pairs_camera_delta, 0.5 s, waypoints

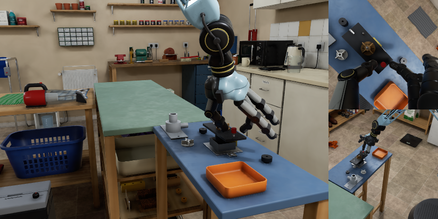R 202 47 778, 27 82 50, 86 2 -51, 32, tips 0 -28 176, 30 109 169, 0 27 178, -30 110 169. Camera 1204, -2 -97 -25

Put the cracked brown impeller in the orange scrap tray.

position x=-8 y=-28 z=+26 rotation rx=-10.7 ry=-21.3 rz=-2.4 grip=+35 thumb thumb_x=+0 thumb_y=-18 thumb_z=+0 index index_x=+0 index_y=+16 index_z=-11 middle middle_x=+0 middle_y=+17 middle_z=+0 ring ring_x=+0 ring_y=+15 ring_z=-12
